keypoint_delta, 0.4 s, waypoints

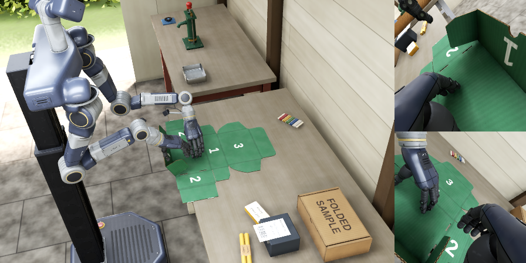R -183 1188 1338, 9 100 3, 93 -10 36, 61, tips 15 9 124, 21 84 125, 4 84 125, -12 85 122, -27 87 109. L -129 1298 1505, 2 100 -1, -21 1 98, 96, tips 15 12 123, 21 -104 125, 4 -105 126, -13 -107 122, -28 -104 102. Base. Camera 1314, -5 62 78, 100 8 0

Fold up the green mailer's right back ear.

R570499446494497480482504521t500500500i500500500m500500500r500499500l500500500 L499510495494494508494504508t500500500i500499500m500493500 B500500500
